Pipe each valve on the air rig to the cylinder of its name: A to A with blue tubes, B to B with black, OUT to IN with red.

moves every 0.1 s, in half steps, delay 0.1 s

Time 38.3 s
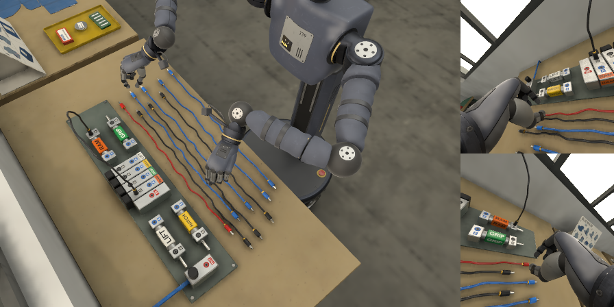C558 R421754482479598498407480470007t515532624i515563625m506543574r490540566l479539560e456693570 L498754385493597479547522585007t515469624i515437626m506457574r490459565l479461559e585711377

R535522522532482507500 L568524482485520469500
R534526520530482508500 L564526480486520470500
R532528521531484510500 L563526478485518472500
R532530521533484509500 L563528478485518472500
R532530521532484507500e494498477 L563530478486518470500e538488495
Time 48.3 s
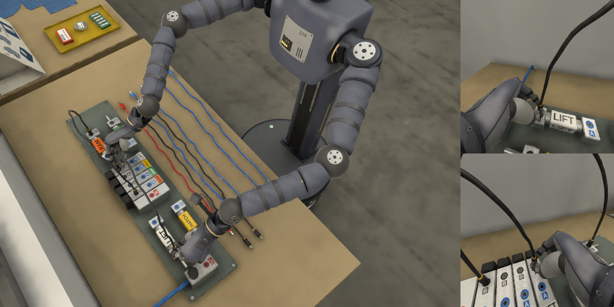C558 R413769408496580440400494499000t514536624i516558626m507545563r490543555l478542551e459712512 L467772336442579517535506594001t515464625i516442626m506455562r490457555l478458550e577721382

Rt503517494i503484494 Lt503479492i504521491
Rt503519493i503482493 Lt503476490i504524489
Rt503522491i504479491 Lt503473488i501528486
R500504500500502500500t504526489i505475489 L499502498499496498500t505467483i498533481l501500501
R500506497500508500500t502519493i502481493 L500508500499488498500t509464481i505537478
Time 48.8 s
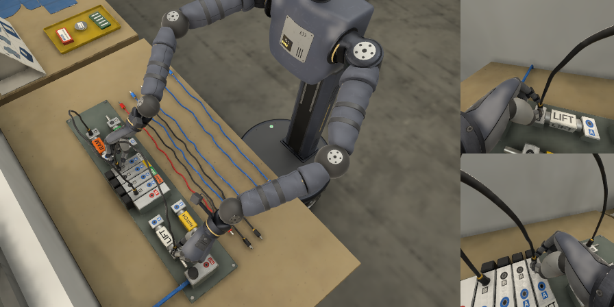C558 R413769408496580440400494499000t515537624i518558626m507545563r490543555l478542551e459712512 L467772336442580516534506594000t513463624i517443626m506455562r490457555l478458550e577721382

R502508499501512502500i501481492 L501510502498482501500t509463480
R502510499501512502500t503523491i504477490 L501512502498482501500
R502512499500512503500t504527488i505473487 L500510503497484500500i508536479
R502514499500512503500t504531486i505469485 L498514504497486500500
R500518500500510503500t505534483i504466481e507506485 L500522503497486500500
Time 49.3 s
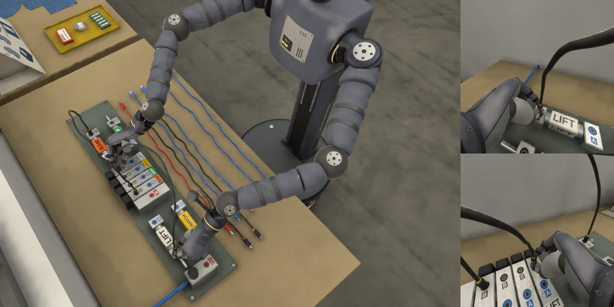C558 R414770408488579440401492509000t515537624i518558626m507545563r490543555l478542551e461714510 L467773337439579506520508598000t515463624i516442626m506455562r490456555l478458551e577724383

R499528498502510503500t506537480i506463478e511510480 L500532503497486500500
R498536497502510503500e513516481 L498540501496486498500
R499540496504508502500 L498542501498490497500
R499538496503504500500 L497542502500494497500t503463480i508537478
hold
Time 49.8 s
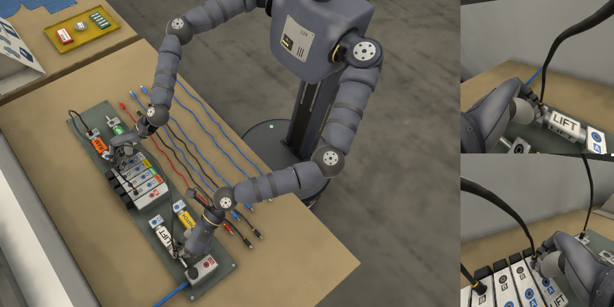C558 R414772408480578441402488516000t517539623i516560626m507545563r490543555l478542551e463716506 L467775337438578497510512599000t519462624i516441626m506455562r490456555l478458551e575727385

hold
hold
R496522498503500493500 L496522498505500494500
R496510498503500490500 L498510497508500494500
R496500501503502490500 L498500497509498496500
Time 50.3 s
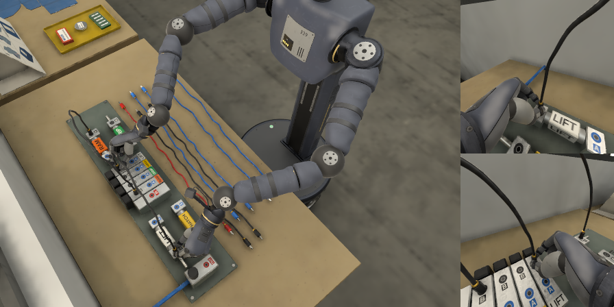C558 R414772407482579441402490516000t516539623i516560626m507545563r490543555l478542551e462715507 L467775337439579498510510599000t518462624i516441626m506455562r490456555l478458551e575727384

R496490501501502492500 L499492496508500497500e500482493
L500490497506500498500
R497492502499500498500t505533483i507464481
Rt506534482i507463480
Rt506536480i508462478
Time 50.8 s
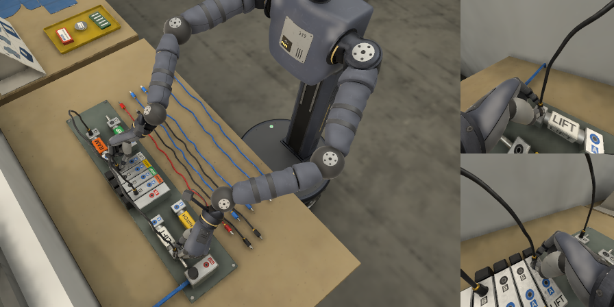C558 R413772407485580442402494517000t515538624i516559626m507545563r490543555l478542551e462714507 L467774336440580501510506599000t517463624i516442626m506455562r490456555l478458551e575724384

Rt507537479
Rt504526488i505474488 Lt503475489i505526489
R500496503t501506498i501494498 L503496500t501494498i501506498
R500498503t500499500i500501500 L501498502t500501500i500499500
R501500502t500498500i500503500 L501500502t500502500i500497500
Rt501498500i500503500 Lt500502500i500497500
R501502502t501496500i500504500m500500501r500499501l500500501 Lt500503499i499496499
R502498503t501496500i500502500m500499505r500498504l500499504 L503498500
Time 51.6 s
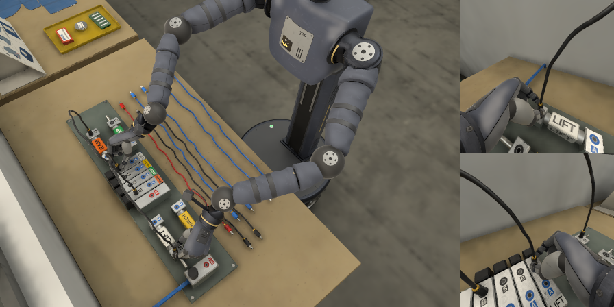C558 R413771408485580441402494517004t515534624i516562626m507545563r490543555l478542551e462714507 L467774336439580501510506599004t516466624i516438626m506455562r490456555l478458551e575724384

R504484509t500497500i500500499m500499504r501497505l501497504 L510484500t500503500i500499500m500501504r500502504l500501503
R508462521503498500500m500499507r500498506l501499504 L524462503499502498500t499502500r500501504
R517442542507496503500r500499503e472458551 L544440511497504495500m500501508r500502507l501502506
R528434561512494504500r500500502l500500502e469448563 L564432521494506487500m500500505r500500504l500501503
R541442576521488505500m499500502r500500502l500500502e471444570 L576438535489510481500i500501500m500500503r500500503l500500503
